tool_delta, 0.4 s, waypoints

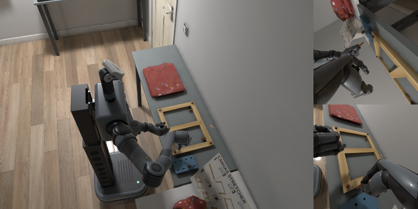R 181 1458 780, -14 98 -17, 55 22 81, 0, tips 16 36 124, 24 49 124, 6 44 66, -13 41 58. L 86 1445 921, 75 18 63, -64 1 77, 18, tips 16 -23 124, 26 -70 125, 6 -44 74, -13 -40 66. Base. Camera 1575, 1 79 61, 100 -2 0

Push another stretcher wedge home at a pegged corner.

R551551488513509530500t503509498i500498499m500500499r500501499 L500500500t500500500i501500500m500500500r500500500 B500500500
